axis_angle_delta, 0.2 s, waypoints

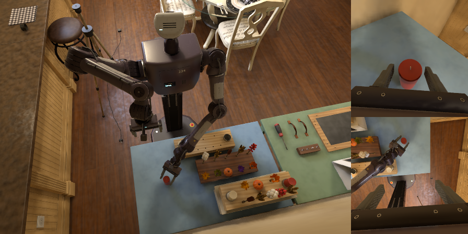R 403 -187 576, 0 0 -100, 0 -100 0, 110. L 540 -157 78, 55 -54 -64, -70 -72 0, 66. Base. Camera 816 -113 1486, -45 7 -89, 19 98 -3

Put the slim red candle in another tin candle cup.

right position: 0.0 0.0 0.0; rotation: -0.75 -0.65 0.09 0.1
left position: 0.0 0.0 0.0; gripper: 3.7
base: 0.0 0.0 0.0
